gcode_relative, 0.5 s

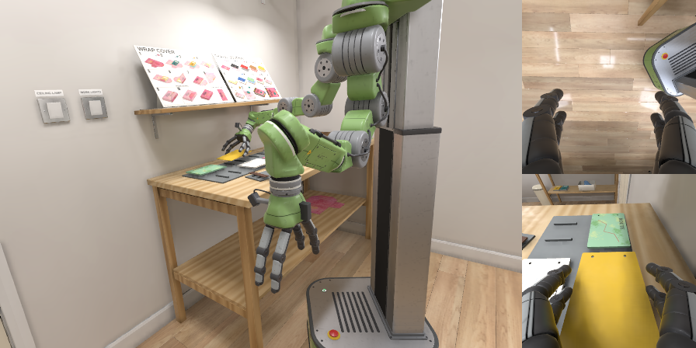R 566 -459 68, 44 65 -62, 83 -56 0, 107, tips 18 -62 147, 18 61 147, -18 64 146, -18 -65 146. L 290 509 6, 0 0 -100, -56 -83 0, 126, tips 18 74 147, 18 -74 147, -18 -74 147, -18 74 147. Base. Camera 286 1011 324, 9 -96 -25, -99 -8 -7

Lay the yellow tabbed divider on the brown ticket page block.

T1 G91 G1 X0.4 Y0.6 Z2.8 A0.0 B0.0 C0.0 S108.1
T1 M100 (middle) 0.0 -1.2 0.5
T1 M100 (ring) 0.0 2.9 0.7
